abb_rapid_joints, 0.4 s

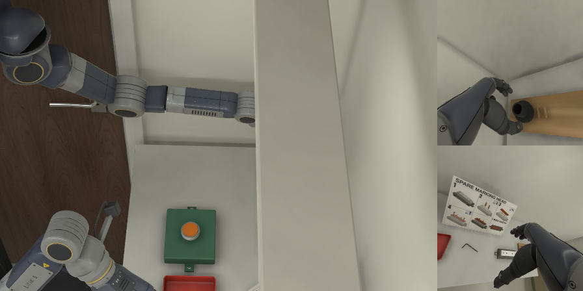R joints 17 64 -28 93 24 -112 22, 566 -173 402, 0 0 -100, 100 0 0, 96, tips 15 -12 123, 21 106 124, 4 106 125, -13 107 122, -28 104 102. L joints 41 49 -31 41 4 -54 32, 612 532 86, 0 0 -100, -69 -73 0, 67, tips 15 -6 124, 24 -88 126, 6 -88 125, -10 -40 66, -21 -39 60. Torso joints 736. Base. Camera 918 -650 1664, -24 56 -79, 91 42 2
T_ROB_R: MoveAbsJ [17.4,63.9,-27.8,93.1,23.8,-111.8,21.6], vmax, fine, tool0;
T_ROB_R: g_MoveTo 96.0;
T_ROB_R: Set_thumb [14.9,-11.9,123.1];
T_ROB_R: Set_index [21.1,105.6,124.2];
T_ROB_R: Set_middle [3.9,106.2,125.3];
T_ROB_R: Set_ring [-12.5,106.7,121.6];
T_ROB_R: Set_little [-28.1,104.4,102.2];
T_ROB_L: MoveAbsJ [40.9,49.1,-30.8,41.2,4.2,-53.6,32.3], vmax, fine, tool0;
T_ROB_L: g_MoveTo 67.4;
T_ROB_L: Set_thumb [15.1,-5.6,124.5];
T_ROB_L: Set_index [23.9,-88.1,125.5];
T_ROB_L: Set_middle [6.3,-88.1,125.4];
T_ROB_L: Set_ring [-10.0,-39.7,66.3];
T_ROB_L: Set_little [-21.4,-38.9,59.9];
Set_torso [735.6];
Set_base [0.0,0.0,0.0];

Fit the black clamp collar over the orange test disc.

T_ROB_L: MoveAbsJ [38.1,49.0,-30.8,31.8,2.0,-45.2,35.7], vmax, fine, tool0;
T_ROB_L: g_MoveTo 67.6;
T_ROB_L: Set_thumb [15.0,-5.8,124.4];
T_ROB_L: Set_index [23.9,-87.9,125.5];
T_ROB_L: Set_middle [6.3,-87.9,125.3];
T_ROB_L: Set_ring [-10.1,-39.8,66.3];
T_ROB_L: Set_little [-21.1,-38.9,60.1];
Set_base [-0.2,-0.1,0.0];
